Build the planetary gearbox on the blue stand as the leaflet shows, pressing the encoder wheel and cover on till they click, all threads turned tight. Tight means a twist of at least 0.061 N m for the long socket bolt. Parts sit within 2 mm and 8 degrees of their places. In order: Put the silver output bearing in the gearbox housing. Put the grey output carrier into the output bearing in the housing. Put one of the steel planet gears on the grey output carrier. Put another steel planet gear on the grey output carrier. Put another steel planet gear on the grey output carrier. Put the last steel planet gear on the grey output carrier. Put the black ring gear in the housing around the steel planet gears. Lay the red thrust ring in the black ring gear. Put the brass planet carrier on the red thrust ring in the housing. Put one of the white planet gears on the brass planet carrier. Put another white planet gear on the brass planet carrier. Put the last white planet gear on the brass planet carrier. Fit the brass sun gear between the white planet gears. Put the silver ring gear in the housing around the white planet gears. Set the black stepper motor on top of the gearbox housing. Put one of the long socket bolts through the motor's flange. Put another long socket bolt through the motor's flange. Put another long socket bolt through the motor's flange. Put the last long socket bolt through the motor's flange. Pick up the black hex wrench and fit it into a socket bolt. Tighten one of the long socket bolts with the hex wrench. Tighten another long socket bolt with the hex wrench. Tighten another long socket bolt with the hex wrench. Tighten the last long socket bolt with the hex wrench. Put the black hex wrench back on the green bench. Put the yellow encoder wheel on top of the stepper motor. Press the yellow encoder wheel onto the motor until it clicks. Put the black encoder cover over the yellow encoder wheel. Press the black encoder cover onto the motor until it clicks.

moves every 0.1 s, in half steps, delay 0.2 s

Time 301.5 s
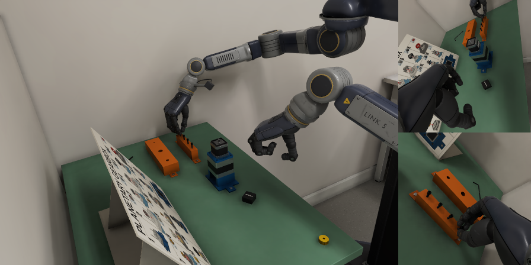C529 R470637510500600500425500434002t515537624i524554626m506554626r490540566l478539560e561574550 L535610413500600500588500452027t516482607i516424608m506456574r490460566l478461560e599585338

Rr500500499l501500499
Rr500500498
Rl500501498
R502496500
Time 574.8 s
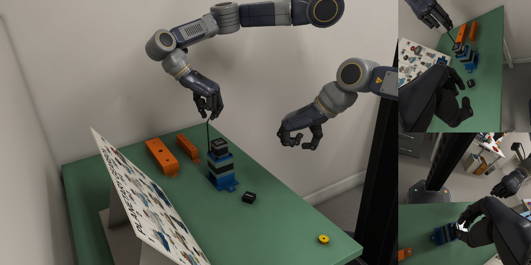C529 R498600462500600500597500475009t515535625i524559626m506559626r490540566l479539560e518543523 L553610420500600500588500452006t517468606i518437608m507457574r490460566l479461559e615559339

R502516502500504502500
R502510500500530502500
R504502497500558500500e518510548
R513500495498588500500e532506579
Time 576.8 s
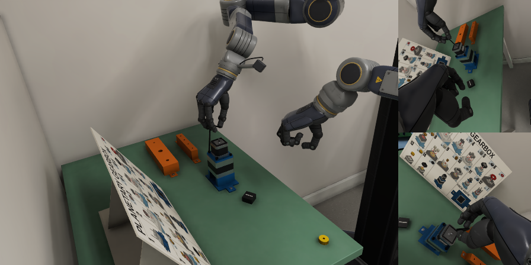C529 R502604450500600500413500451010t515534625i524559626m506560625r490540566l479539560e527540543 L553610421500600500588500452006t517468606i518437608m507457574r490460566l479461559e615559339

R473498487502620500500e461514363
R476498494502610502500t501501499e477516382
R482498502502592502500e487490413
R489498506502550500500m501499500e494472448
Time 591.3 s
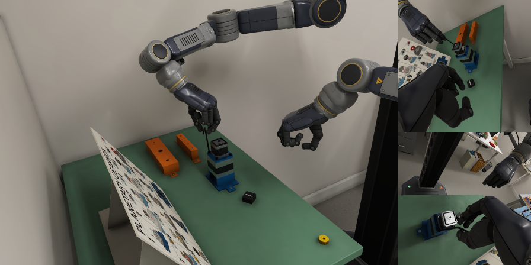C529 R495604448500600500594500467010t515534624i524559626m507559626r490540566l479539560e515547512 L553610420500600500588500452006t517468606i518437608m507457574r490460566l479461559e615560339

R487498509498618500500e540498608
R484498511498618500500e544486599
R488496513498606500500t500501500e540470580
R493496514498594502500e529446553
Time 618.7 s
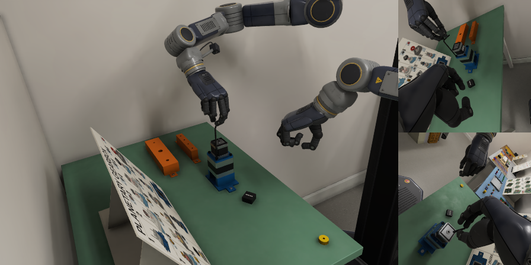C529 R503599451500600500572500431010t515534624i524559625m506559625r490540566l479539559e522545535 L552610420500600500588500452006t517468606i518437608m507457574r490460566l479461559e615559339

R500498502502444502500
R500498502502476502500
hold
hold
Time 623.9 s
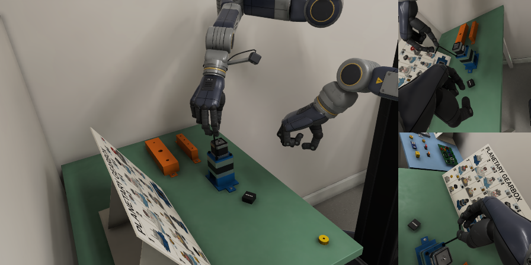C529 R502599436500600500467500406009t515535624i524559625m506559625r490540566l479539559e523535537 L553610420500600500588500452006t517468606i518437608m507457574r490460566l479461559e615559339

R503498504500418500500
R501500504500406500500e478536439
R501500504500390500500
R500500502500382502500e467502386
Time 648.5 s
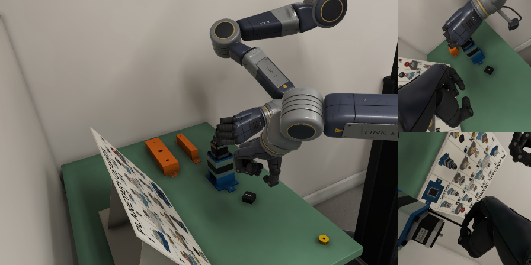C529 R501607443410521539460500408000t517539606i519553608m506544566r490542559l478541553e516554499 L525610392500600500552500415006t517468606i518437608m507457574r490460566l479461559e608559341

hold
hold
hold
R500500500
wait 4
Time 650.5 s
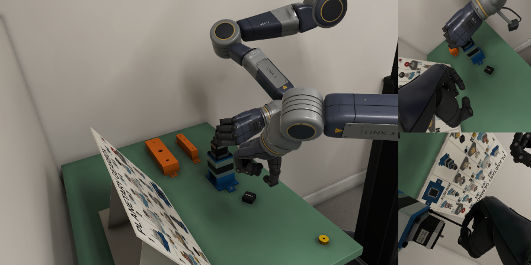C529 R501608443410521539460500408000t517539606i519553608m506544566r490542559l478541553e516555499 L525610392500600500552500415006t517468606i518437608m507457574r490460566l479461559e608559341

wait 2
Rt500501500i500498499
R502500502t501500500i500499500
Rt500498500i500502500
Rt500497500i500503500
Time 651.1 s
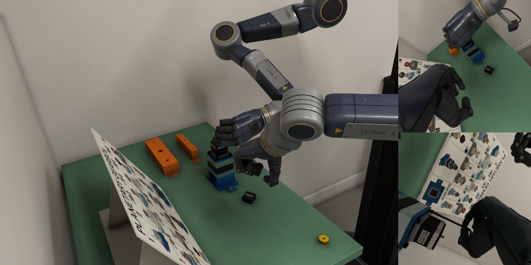C529 R500608443410521539460500408000t517539606i519553608m506544566r490542559l478541553e517557500 L525610392500600500552500415006t517468606i518437608m507457574r490460566l479461559e608559341

Rt500496500i500505500
Rt500494501i499508500m500499503r500500502l500499502
Rm500500505r500500503l500498503
Rt500497500m500500506r500500504l500499502
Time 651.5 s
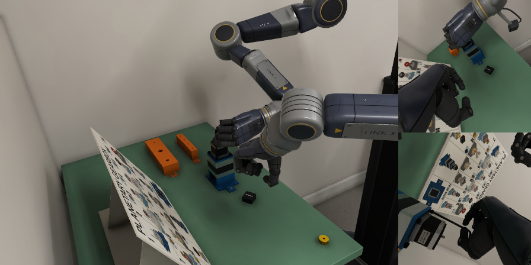C529 R500608443410521539460500408000t517536606i519556608m506544566r490542559l478541553e517557500 L525610392500600500552500415006t517468606i518437608m507457574r490460566l479461559e608559341

Rm500500505r500500503l500500502
Rl501500502
R504498499m500500502r500500502
R512496498l501500502
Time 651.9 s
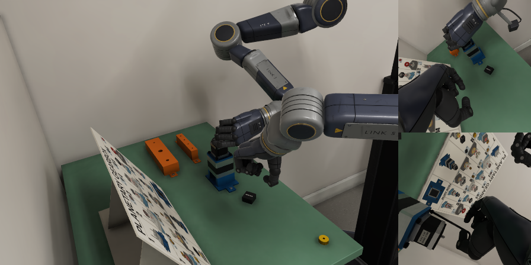C529 R500608443410521539460500408007t517531607i518562608m506544572r490542563l478540556e517557500 L525610392500600500552500415006t517468606i518437608m507457574r490460566l479461559e608559341

R519496494
R525494491r500499501l500500502
R523494491
R519494494r500499501
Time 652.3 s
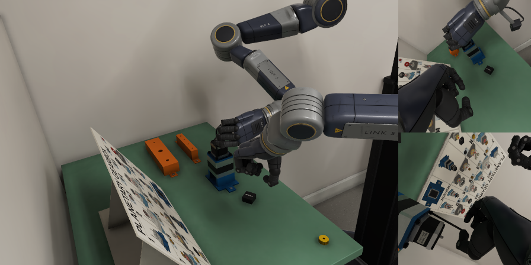C529 R502608442410521539460500408007t517531607i518563608m506543574r490542564l479539558e517557499 L525610392500600500552500415006t517468606i518437608m507457574r490460566l479461559e608559341

R512496498
hold
R502500502
hold
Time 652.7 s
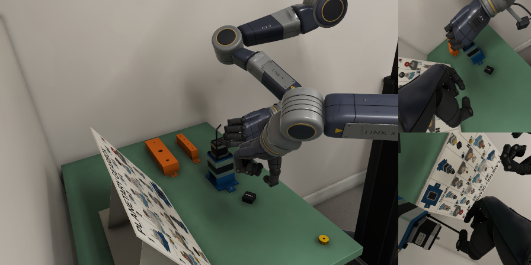C529 R506607441410521539461500408007t517531607i518563608m506543574r490540566l478539560e517559496 L525610392500600500552500415006t517468606i518437608m507457574r490460566l479461559e608559341

hold
R505486503
R509476506
R516480509
R520488510
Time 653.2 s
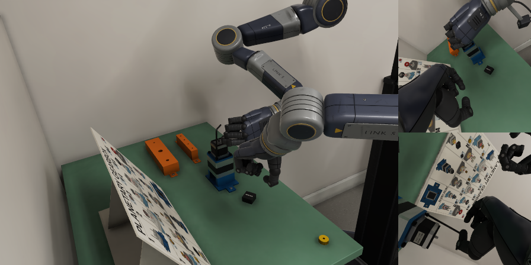C529 R507605441410521539460500408007t517531607i518563608m506543574r490540566l478539560e517559496 L525610392500600500552500415006t517468606i518437608m507457574r490460566l479461559e608559341

R514494507
hold
hold
hold
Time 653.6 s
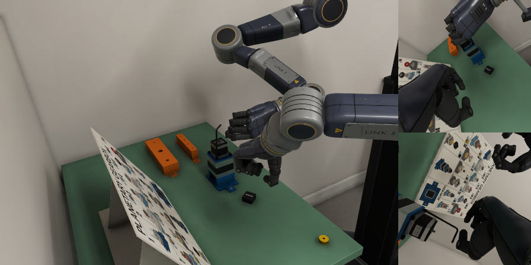C529 R510603442410521539460500408007t517531607i518563608m506543574r490540566l478539560e517558496 L525610392500600500552500415006t517468606i518437608m507457574r490460566l479461559e608559341

Rt501497504i499505505m500500504
Rt501486514i499517515m499505523
Rt500471518i501531517m498528544
Rt499464512i504535509m499552544
Rt499472502i505521501m499554525
Rt498485498i505510498m502533506
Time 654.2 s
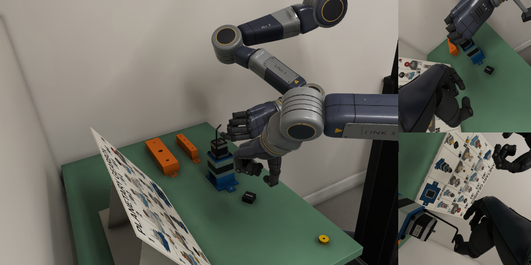C529 R510603442410521539460500408034t518517621i517582624m505549600r490540566l478539560e517558496 L525610392500600500552500415006t517468606i518437608m507457574r490460566l479461559e608559341

Ri503503499m502516499
hold
Rm501504500
R502500502e502512512
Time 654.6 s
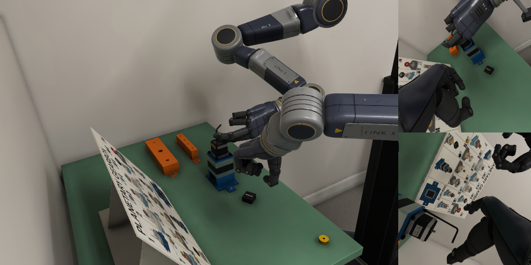C529 R510603442410521539460500408096t516488623i523602625m506603625r490540566l478539560e517558496 L525610392500600500552500415006t517468606i518437608m507457574r490460566l479461559e608559341

Re510538531
Re517556546
Re524562548
Re530562547
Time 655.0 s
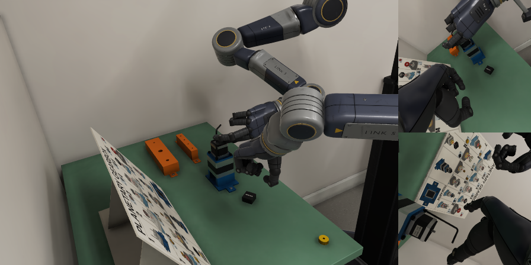C529 R510603442410521539460500408096t516488623i523603625m506607625r490540566l478539560e518562499 L525610392500600500552500415006t517468606i518437608m507457574r490460566l479461559e608559341

Re536562546
Re541562543
Re547562540
R502498502t500503501i501497500m500496500e550558535 L502500502
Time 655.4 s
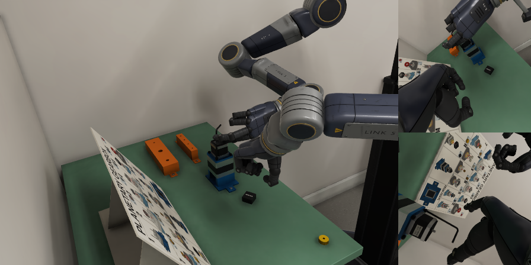C529 R510603442410521539460500408096t516488623i523603625m507607625r490540566l478539560e525576509 L525610392500600500552500415006t517468606i518437608m507457574r490460566l479461559e608559341

R502488502t499511501i501489500m500488500e532534520 L510498510498496500500
R502478502500498500500m500488500 L520500520498492500500
R501476504501494496500t500512500i500493499m500488500 L533498532500484500500
R498480509504490489500t500511500i500491499m500488500 L546500546500476500500
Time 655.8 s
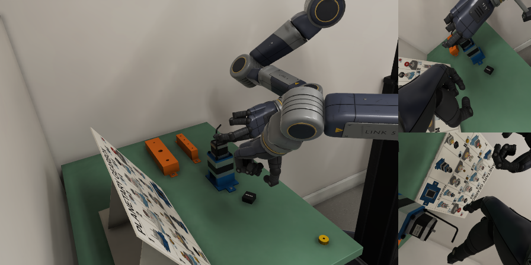C529 R510602442410521539460500408092t515492624i524598627m506602625r490540566l478539560e534587516 L526610392500600500553500415006t517468606i518437608m507457574r490460566l479461559e609559341

R496484511508482476500t500512500i500488500m500488500 L554500557500470500500e528486486
R496488511511472465500t500513500i500489500m500488500 L559498562500470500500
R498490511513466461500t500511500i500488500m500488500 L559498564500470500500
R498492511512464459500t500510500i500488500m500488500 L559500564500468500500
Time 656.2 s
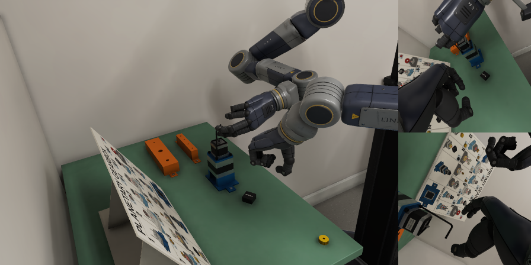C529 R509598443410528533468507405062t515507624i524584625m506585625r490540566l478539560e532584522 L534610401500600499567500425006t517468606i518437608m507457574r490460566l479461559e615558339

R496494511514464457500t500509500i500488500m500488500 L556500558500470500500
R496494511514462457500t500510500i500488500m500488500e494414560 L549498552502472500500
R496492511514462457500t500510500i500494500m500489500e494410554 L536498540502478500500
R494494509514464457500t500511500i500494500m500495500e497428537 L525500526500486500500
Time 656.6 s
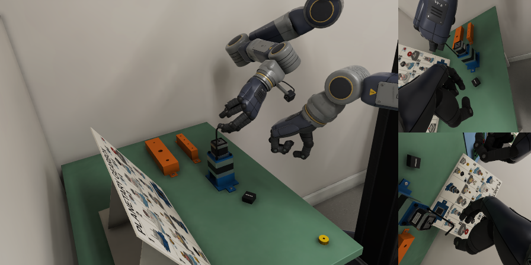C529 R508598445416553514498522403034t515521625i524569626m506570625r490540566l478539560e531571536 L547610414500600499582500442006t517468606i518437608m507457574r490460566l479461559e617558338

R492494510512464457500t500501499e498440523 L513500514
R489494508512464457500t500504499i499494499m500497499r500500498l501500498e493454507
R489496508514464457500t500501500i500499500m500499500r500500501l501500500 L502498500
R491496508515464454500t500505499i499498499m500498499r500500499l500500499
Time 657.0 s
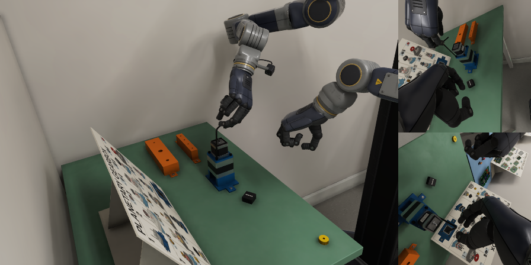C529 R507597446435576499533527410014t515532624i524561626m506561625r490540566l478539560e530555545 L552610421500600500588500452006t517468606i518437608m507457574r490460566l479461559e615562340

R491496506514464457500t500505499i500499499m500498499r500500497l500500498
R493498505514464457500t500499500i501500500m499500500r500500501l500500501
R493498505514464457500t500502500i500499500m500499500r500500501l501500500
R493498505514464458500t500502500m500499500r500501498l500500498
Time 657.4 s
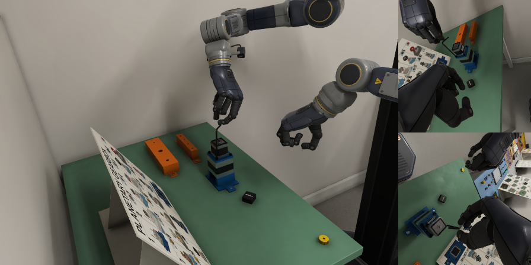C529 R506597448463593494563520425008t515535623i523558625m506558624r490540564l479539558e526551541 L552610421500600500588500452006t517468606i518437608m507457574r490460566l479461559e615562340

R494500503512470467500r500500497l500500497e471486436
R496498503509478476500t500498501i500502501m500502501r500500502l500500502
R498498502506488487500m500502501r500499503l500500502
R502498502r500500502
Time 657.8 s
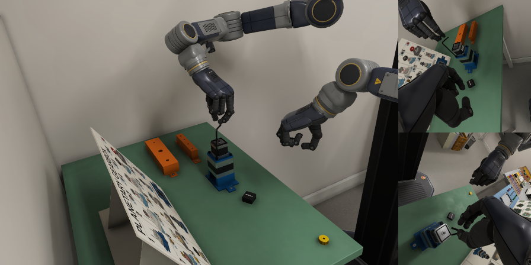C529 R505597449494600498584504446005t515537623i523557625m506557624r490541563l479539557e520550528 L552610421500600500588500452006t517468606i518437608m507457574r490460566l479461559e615562340

Rr500500501l500500501
L502500502
R502502500500500500500
R502514500
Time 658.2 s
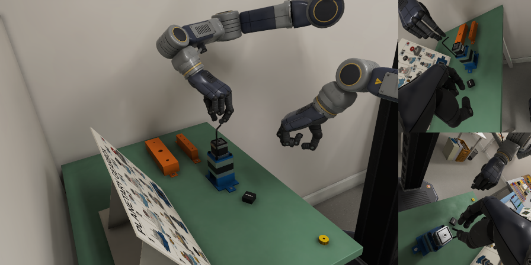C529 R505597449500600500587500450010t515534624i523559626m506559625r490540565l478539559e518549524 L552610421500600500588500452006t517468606i518437608m507457574r490460566l479461559e615562340

R502526502500498500500e499504496
R502526502e499504496
R502520502500502500500
R502512502500526500500
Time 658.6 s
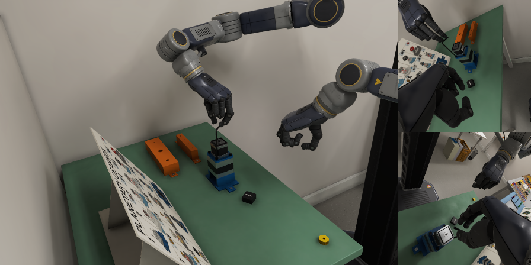C529 R505600449500600500587500451010t515534624i523559626m506559625r490540566l478539560e519550524 L552610421500600500588500452006t517468606i518437608m507457574r490460566l479461559e615562340

R505504503500554500500
R509500502500580502500e533512573
R514498499500598502500e541502584
R517498493500600500500e539492572
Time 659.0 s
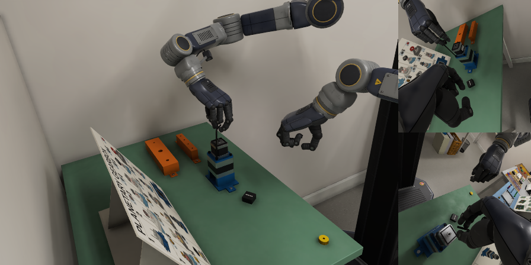C529 R505603449500600500576500435010t515534624i523559626m506559625r490540566l478539560e521553529 L552610420500600500588500452006t517468606i518437608m507457574r490460566l479461559e615562340

R517498484498594500500e525450552
R515498481498584500500t500501500e508404529
R511498484498570500500e499398506
R507498484500560500500 Le498494498
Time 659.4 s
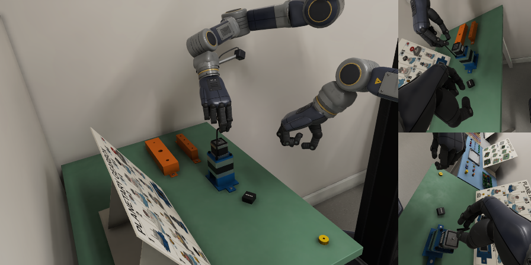C529 R508603448500600501514501401011t515534625i523559626m506560625r490540566l478539560e528549544 L552610421500600500588500452006t517468606i518437608m507457574r490460566l479461559e615562340

R505498485500558500500e489438476
R505500485500558500500e484468472
R505500485498560500500e482498471
R499498484498562500500e478514461
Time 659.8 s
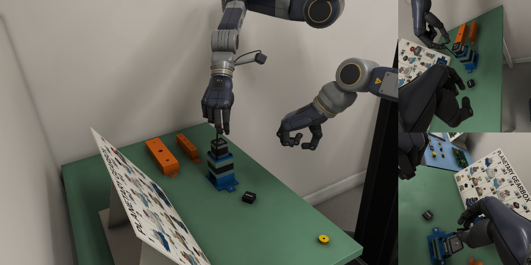C529 R509603444500600501466501406010t515534625i523559626m506560626r490540566l478539560e527530543 L552610420500600499588500452006t517468606i518437608m507457574r490460566l479461559e615561340

R497498482500564500500m500499499e473524454
R492498479500580502500t501501499e463530426
R488500478500596502500e458526400
R482498479500606500500m500499500e463524383
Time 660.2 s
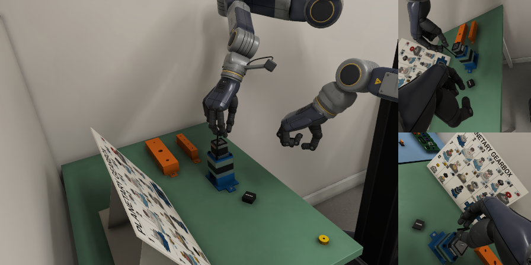C529 R509603441501600500428501430010t515534625i523559626m506560625r490540566l478539560e523531535 L552610421500600500588500452006t517468606i518437608m507457574r490460566l479461559e615561340

R477498484500610500500e474526377
R480500490502598502500e483526393
R485498495502578502500t500501500e494522418
R492498500502548500500e499514451
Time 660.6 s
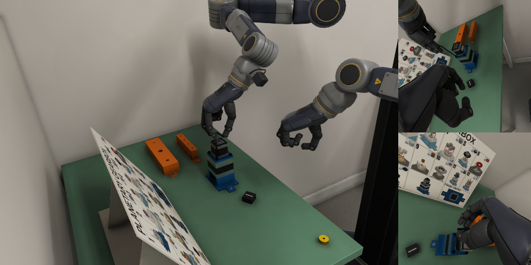C529 R504603436500600499400500499010t515534624i523559626m506559625r490540566l478539560e515537513 L552610421500600500588500452006t517468606i518437608m507457574r490460566l479461559e615561340

Re500504480
hold
Rt500500501
R502500502500498500500
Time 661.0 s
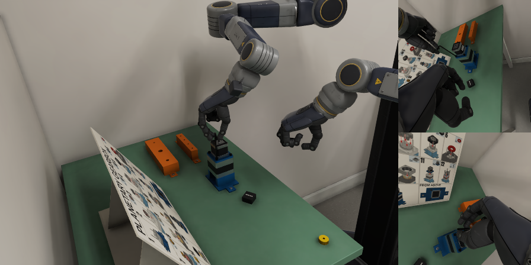C529 R502603435500600500407500536009t515535624i523559626m506559625r490540566l478539560e514540502 L552610420500600500588500452006t517468606i518437608m507457574r490460566l479461559e615561340

R502500500500480500500
R502500500500458500500
R502496502500444500500e503484555
R503494504500438500500
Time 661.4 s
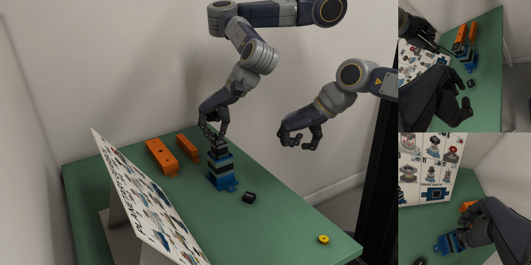C529 R502603435500600500405500530010t515534625i523559626m506559625r490540566l478539560e514540503 L552610420500600500588500452006t517468606i518437608m507457574r490460566l479461559e615561340

R503486504500434500500m500501500e510476569
R504480501498430500500e515476575
R504484501498418500500e522482581
R507490503500406498500e528480580
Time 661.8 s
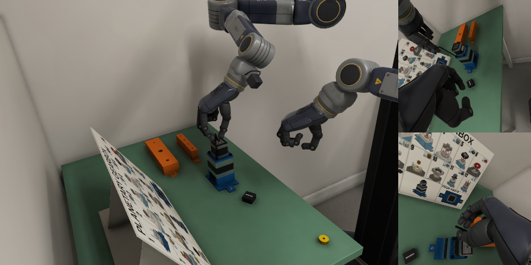C529 R502602435500600501401500485009t515535625i523559626m506559625r490540566l478539560e516536515 L552610421500600500588500452006t517468606i518437608m507457574r490460566l479461559e615561340

R505494505500410498500e527474566
R503494504498424500500
R502496502498432500500
R502498502498436498500
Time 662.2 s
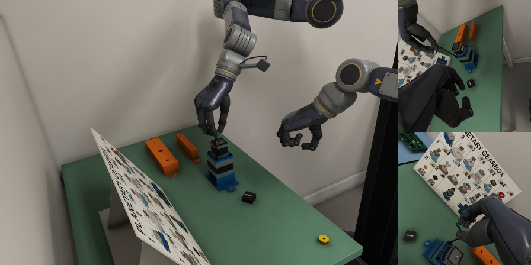C529 R503600436500600501430501429010t515535625i523559626m506560625r490540566l478539560e521530531 L552610421500600500588500452006t517468606i518437608m507457574r490460566l479461559e615561340

R500498502498436498500
R502500502498434500500e498542502 Le500502500
R503500504500432500500
R503498504500424500500
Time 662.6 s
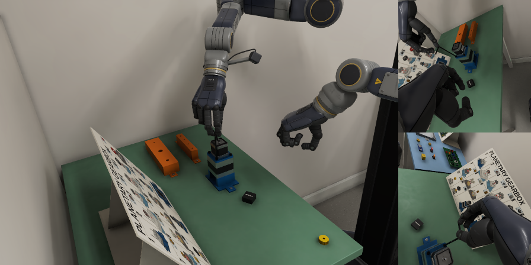C529 R503599436501600500472500404010t515535625i523559626m506560625r490540566l478539560e523534537 L552610421500600500588500452006t517468606i518437608m507457574r490460566l479461559e615561340

R503500504500412500500e481548453
R503500504500400502500
R501498504500392502500e470518408
R500500502500388500500
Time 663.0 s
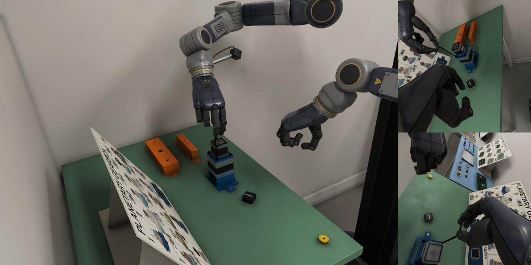C529 R503600437501600500529500404010t515535625i523559626m506560625r490540566l478539560e521544532 L552610421500600500588500452006t517468606i518437608m507457574r490460566l479461559e615561340

R498500502500386500500e476490378
R500498502500394500500
R500496502502414502500
R500498502502440502500e501484433
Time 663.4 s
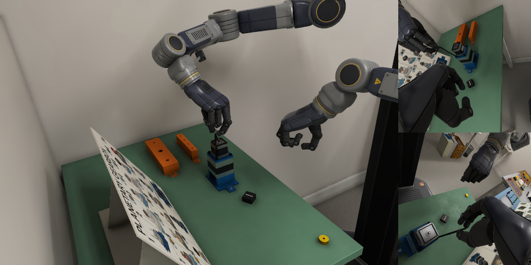C529 R502600438501600499590499456010t515535625i523559626m506560625r490540566l478539560e515546511 L552610421500600500588500452006t517468606i518437608m507457574r490460566l479461559e615561340

R500498502502470502500
R500498502
hold
hold
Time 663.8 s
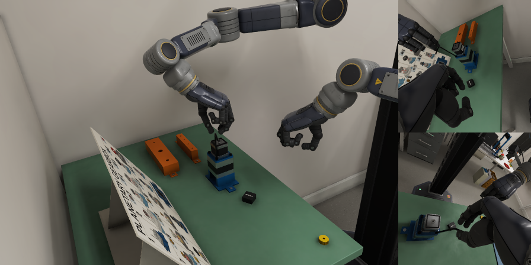C529 R502599437501600500600499501010t515535625i523559626m506560625r490540566l478539560e515544497 L552610420500600500588500452006t517468606i518437608m507457574r490460566l479461559e615561340

R502506502500492502500
R504512501500484502500
R504516501500488500500
R502516502500500500500
